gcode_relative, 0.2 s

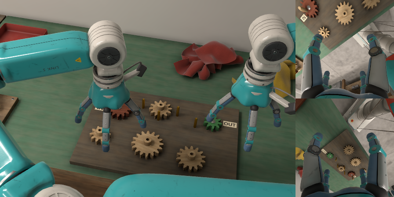R 349 -57 243, 0 0 -100, 0 100 0, 126, tips 0 -73 123, 72 0 123, 0 72 123, -72 0 123. L 347 235 208, 0 0 -100, 0 -100 0, 126, tips 0 73 123, 73 0 123, 0 -73 123, -73 0 123. Camera -208 138 843, 71 2 -71, 7 -100 4

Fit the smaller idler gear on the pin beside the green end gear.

T1 G91 G1 X0.2 Y-0.6 Z-0.2
T2 G91 G1 X2.6 Y-1.1 Z-1.1 A0.0 B0.0 C0.5 S126.1
T2 M100 (thumb) 0.0 -3.0 0.0
T2 M100 (index) -3.0 0.0 0.0
T2 M100 (middle) 0.0 3.0 0.0
T2 M100 (ring) 3.0 0.0 0.0
